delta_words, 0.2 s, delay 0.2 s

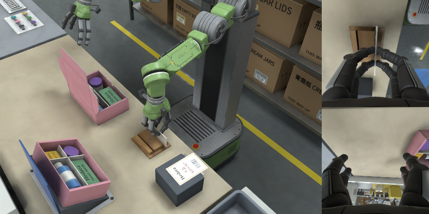R -381 807 1273, -37 91 -20, 61 7 -79, 126, tips 19 -70 146, 18 71 147, -18 71 146, -18 -71 147. L -19 913 810, 0 100 0, 78 0 63, 0, tips 18 7 146, 18 -6 146, -18 -7 146, -18 7 146. Base. Camera 977, 0 70 71, 100 0 0

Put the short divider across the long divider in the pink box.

R right 0 open 1t500500500i500500500m500500500r500500500 L left 31 up 38 away 40 tipaway 1 cw 12 tipleft 1t500489495i500517492m500516492r500485492 B500500500
